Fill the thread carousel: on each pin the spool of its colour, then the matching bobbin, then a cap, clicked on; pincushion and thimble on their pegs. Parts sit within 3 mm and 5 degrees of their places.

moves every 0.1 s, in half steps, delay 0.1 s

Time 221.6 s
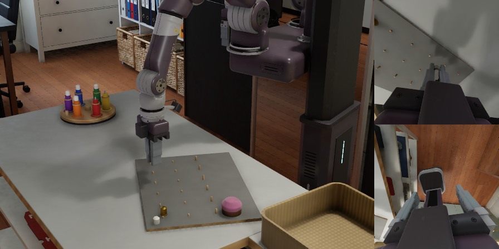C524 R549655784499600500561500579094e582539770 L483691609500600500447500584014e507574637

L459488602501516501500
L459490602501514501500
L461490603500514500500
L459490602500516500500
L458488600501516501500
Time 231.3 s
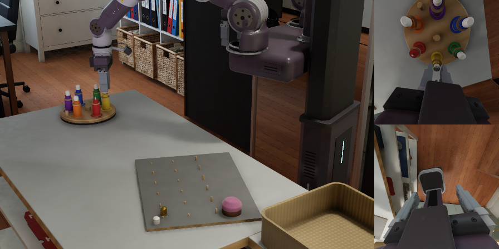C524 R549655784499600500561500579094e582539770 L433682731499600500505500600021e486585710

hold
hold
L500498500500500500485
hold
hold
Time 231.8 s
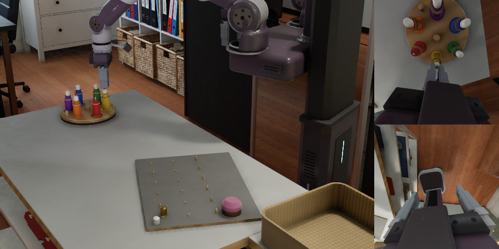C524 R549655784499600500561500579094e582539770 L432681731499600500505500600003e486584710

hold
L504500498
L503508500
L503516500
L503526500
L503534500
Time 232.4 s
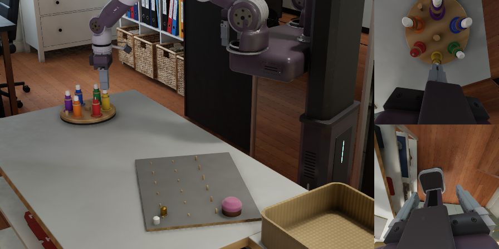C524 R550655784499600500561500579094e582539770 L433682731498600500505500600003e486586710

L501536499
L501532499
L501514499
L501494499
L503490500
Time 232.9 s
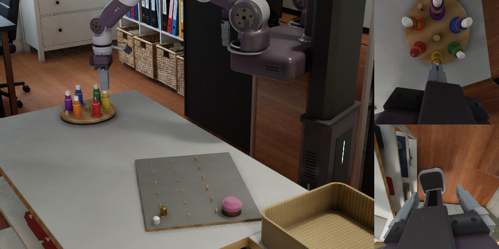C524 R549656784499600500561500579094e582539770 L433682731499600500505500600003e486586710

L503490500500500500518
hold
hold
hold
hold
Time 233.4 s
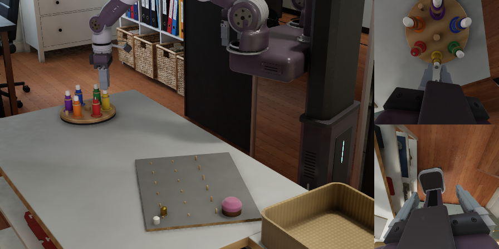C524 R549655784499600500561500579094e582539770 L433681731499600500505500600021e486585710

L501510499
L503518500
L503516500
L501508499
L501502499
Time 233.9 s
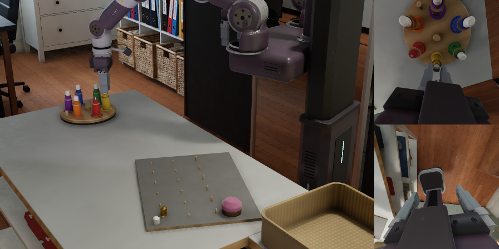C524 R549655784499600500561500579094e582539770 L432685731500600500505500600021e485587710

hold
hold
L503498500500500500497
L503498500500500500496
hold
L503498500500500500497
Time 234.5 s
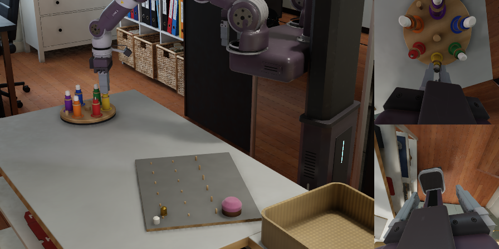C524 R549655784499600500561500579094e582539770 L432685731500600500505500600017e485587710

hold
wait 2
L503494500
L503492500500500500496
L503490500500500500509
L501488499
